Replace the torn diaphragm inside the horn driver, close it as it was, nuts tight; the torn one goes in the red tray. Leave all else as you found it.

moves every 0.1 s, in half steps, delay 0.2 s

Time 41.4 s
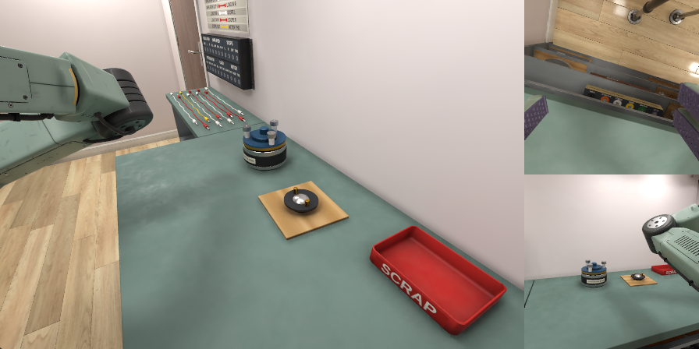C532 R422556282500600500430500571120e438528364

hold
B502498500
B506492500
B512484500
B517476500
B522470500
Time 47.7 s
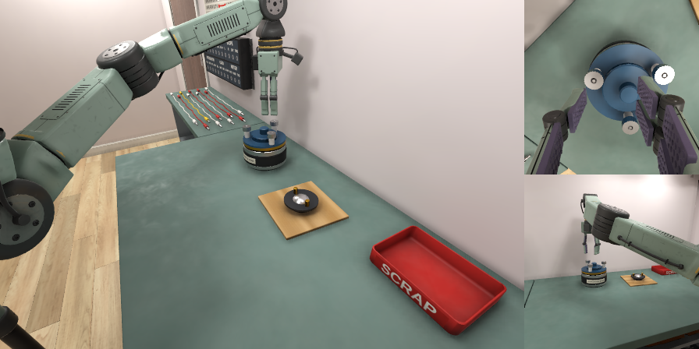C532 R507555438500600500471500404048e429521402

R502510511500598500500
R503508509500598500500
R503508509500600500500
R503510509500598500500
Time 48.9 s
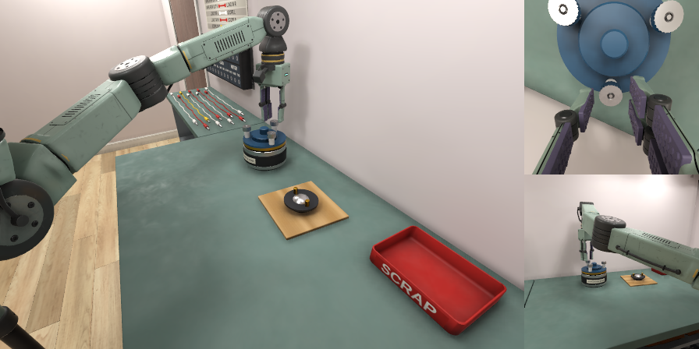C532 R509564443500600500417500556037e432528404

R500506500
hold
hold
R501500503500500500494
R501500503500500500475
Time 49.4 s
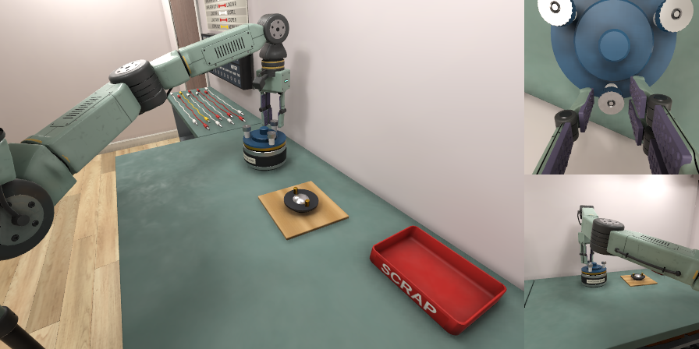C532 R509568443500600500418500557037e430530405

hold
hold
hold
hold
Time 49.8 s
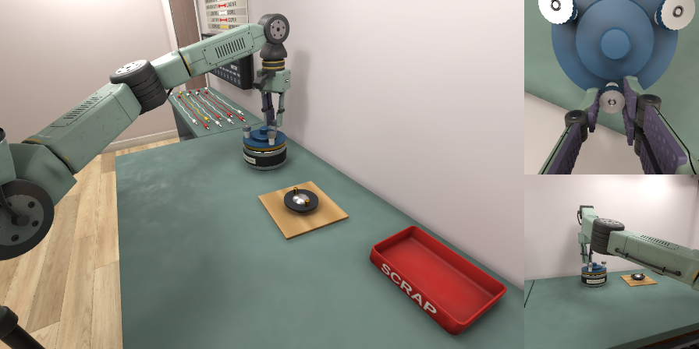C532 R509568443500600500418500557023e431530405

hold
R499500502500492500500
R499500502500456500500
R499500502500414500500
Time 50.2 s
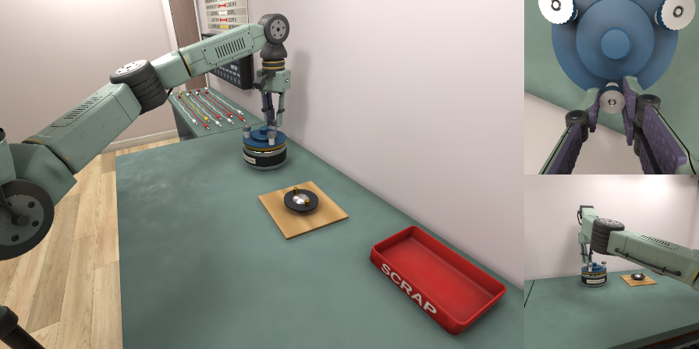C532 R509568443500600500418500557022e431530405

R497500501500392500500
R498500499500390500500
R498500499499388502500
R500500500499390502500
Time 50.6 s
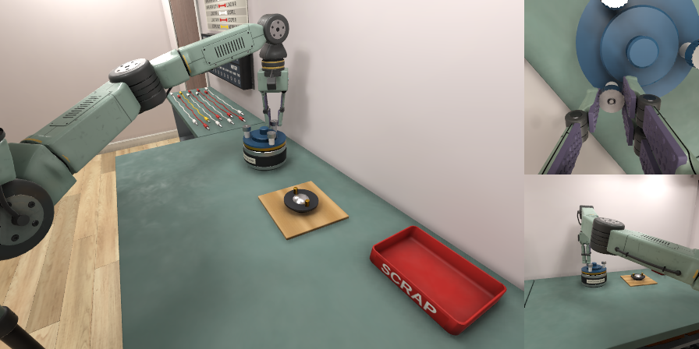C532 R509568443500600500401500510023e431530405

R500500500500390500500
R500500500500392500500
R500500500500390500500
R500500500500390500500
